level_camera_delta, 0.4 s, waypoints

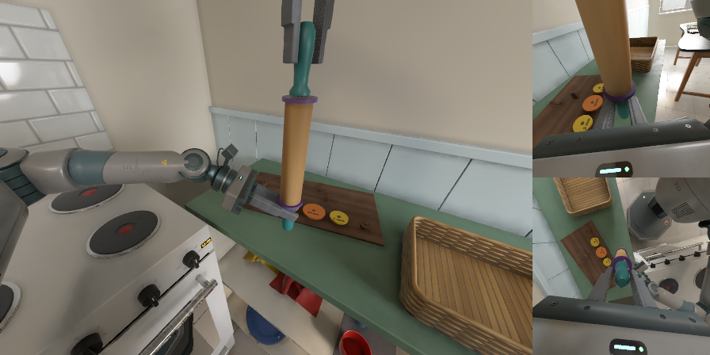R 59 -20 337, 0 100 0, -85 0 -52, 42. L 65 305 338, 90 42 -15, -16 0 -99, 25. Base. Head 2 31. Camera 411, 0 52 85, 100 0 0

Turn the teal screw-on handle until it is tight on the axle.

R500500499500373500500 L500498500500500500475 B500500500
